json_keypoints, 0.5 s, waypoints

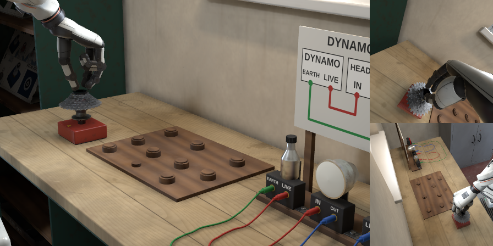R 473 299 159, -1 0 -100, 98 20 -1, 13, tips 21 49 177, 34 83 178, 9 84 178, -14 57 94, -31 55 85. Camera 16 -1311 581, 41 86 -31, 90 -44 -1
{"arm": {"points": [473.4, 298.8, 279.1, 456.5, 296.0, 159.2, 488.7, 302.6, 159.0], "thumb": [21.3, 49.2, 176.9], "index": [33.7, 83.1, 178.3], "middle": [8.8, 83.5, 177.7], "ring": [-14.3, 57.1, 94.1], "little": [-30.6, 55.5, 84.9]}}

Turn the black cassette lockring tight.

{"arm": {"points": [471.6, 297.0, 263.7, 453.9, 297.0, 143.9, 486.7, 297.5, 143.5], "thumb": [21.8, 49.5, 176.6], "index": [33.8, 84.0, 178.4], "ring": [-14.4, 57.1, 94.2], "little": [-30.3, 55.5, 85.0]}}
